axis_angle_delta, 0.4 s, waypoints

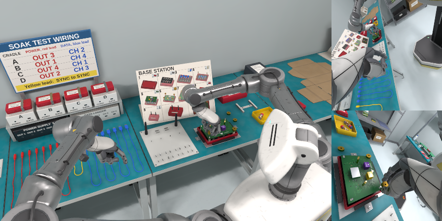R 552 -215 82, 0 0 -100, -87 -49 0, 14, tips 16 34 134, 26 64 136, 7 64 136, -12 46 60. L 512 322 231, 0 14 -99, -6 99 14, 0, tips 27 -85 102, 31 -119 131, 6 -44 70, -11 -41 63. Base. Camera -113 455 998, 65 -40 -65, -54 -84 -1

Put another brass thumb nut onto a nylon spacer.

right position: 0.0 -0.2 -1.6; gripper: 0.0; thumb: -0.1 1.1 -0.3; index: -0.2 -0.6 -0.2; middle: 0.0 -0.5 -0.2; ring: 0.0 0.0 0.0
left position: 0.0 0.0 0.0; thumb: 0.0 0.0 0.0; index: 0.0 0.0 0.0; middle: 0.1 0.0 -0.1; ring: 0.0 0.1 0.1
base: 0.0 0.0 0.0
